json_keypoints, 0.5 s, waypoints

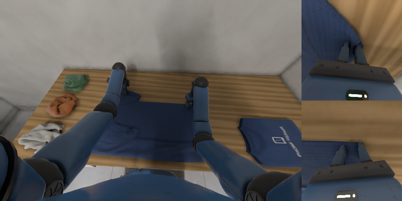R 585 -248 815, 0 0 -100, 19 -98 0, 40. L 685 228 815, 0 0 -100, 100 0 0, 22. Base. Head 3 54. Camera 101 4 1531, 58 3 -81, 5 -100 0
{"right": {"points": [584.6, -248.5, 934.7, 579.5, -218.9, 814.8, 590.6, -277.3, 814.6]}, "left": {"points": [684.6, 228.1, 934.7, 706.2, 228.2, 814.7, 663.9, 228.3, 814.6]}, "base": [0.0, 0.0, 0.000], "head": [0.051, 0.950]}

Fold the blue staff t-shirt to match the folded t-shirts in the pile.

{"right": {"points": [582.8, -240.0, 932.5, 579.6, -219.5, 812.6, 586.9, -258.3, 812.3]}, "left": {"points": [676.5, 228.2, 932.2, 691.7, 228.3, 812.3, 663.1, 228.4, 812.1]}, "base": [0.1, 0.0, 0.000], "head": [0.050, 0.950]}
